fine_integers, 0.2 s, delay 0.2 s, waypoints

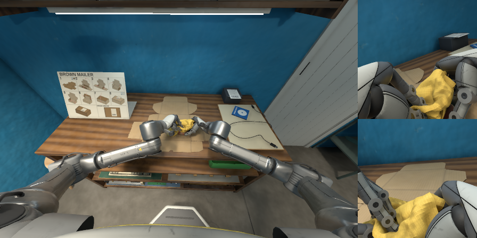R 586 -19 846, -2 71 -70, 100 3 0, 33, tips 12 13 134, 16 76 135, 7 48 68, -11 47 60. L 566 18 875, 16 -44 -88, -95 18 -26, 0, tips 18 -46 134, 27 -57 137, 8 -61 139, -11 -51 131. Base. Head 3 47. Camera 130 4 1430, 68 3 -74, 5 -100 0
58609,-1873,84641,-17260,-17798,-7151,3336,1239,1272,13382,1619,7620,13510,681,4836,6758,-1069,4679,6014,56641,1765,87507,17902,-22913,6885,0,1789,-4647,13382,2707,-5683,13654,791,-6098,13941,-1091,-5116,13090,0,0,0,464,8267

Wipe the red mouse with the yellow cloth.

58931,-1868,84180,-17462,-17715,-7275,1798,1543,4899,12685,1994,5012,12630,680,4788,6799,-1068,4617,6026,59313,8897,91507,17787,-21967,4560,0,2270,-8346,11209,1758,-2982,12326,504,-3796,12784,-1090,-5152,13129,41,-94,-1,461,8266
